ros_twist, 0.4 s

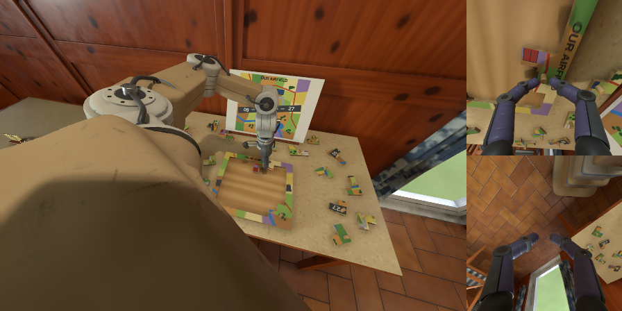R 320 -342 318, 0 0 -100, 0 100 0, 18, tips 0 -17 146, 0 17 147. L 389 354 41, 12 -6 -99, 50 87 0, 16, tips 0 17 146, 0 -16 146. Base. Head 59 51. Camera 58 66 613, 32 54 -78, 86 -51 0

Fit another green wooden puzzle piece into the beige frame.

right_twist: {linear: {x: 0.000, y: -0.001, z: 0.000}, angular: {x: 0.00, y: 0.00, z: 0.00}}
right_gripper: {position: 0.018}
right_thumb: {thumb_x: 0.000, thumb_y: 0.000, thumb_z: 0.000}
right_index: {index_x: 0.000, index_y: 0.000, index_z: 0.000}
left_twist: {linear: {x: -0.020, y: 0.097, z: 0.076}, angular: {x: -0.03, y: 0.08, z: 0.59}}
left_gripper: {position: 0.018}
left_thumb: {thumb_x: 0.000, thumb_y: 0.003, thumb_z: 0.000}
left_index: {index_x: 0.000, index_y: 0.000, index_z: 0.000}
cmd_vel: {linear: {x: 0.000, y: 0.000}, angular: {z: 0.000}}
head: {pan: 0.00, tilt: 0.00}
